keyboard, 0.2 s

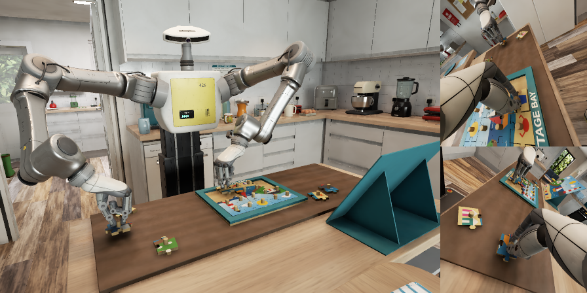R -287 357 638, 0 100 -1, 92 0 39, 0, tips 17 40 135, 17 64 136, 7 47 73, -10 45 65. L 7 363 892, -1 100 -2, 69 2 73, 1, tips 16 -37 134, 18 -61 136, 7 -48 73, -11 -45 65. Base. Camera 412, -1 24 97, 100 3 0

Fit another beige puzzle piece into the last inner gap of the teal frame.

R> r3 L> f1 x1
